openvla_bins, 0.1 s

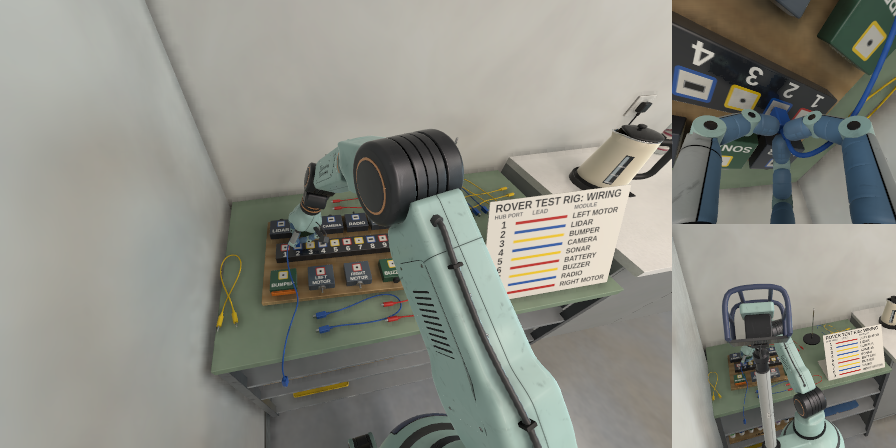R -122 52 811, -34 64 69, -93 -14 -33, 6, tips 0 -14 136, 8 4 131, -10 3 132. Base. Camera 1554, 0 -68 -73

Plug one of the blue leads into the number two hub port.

128 129 129 128 129 128 0 128 129 127 128 128 128 128 128 128 128 128 128
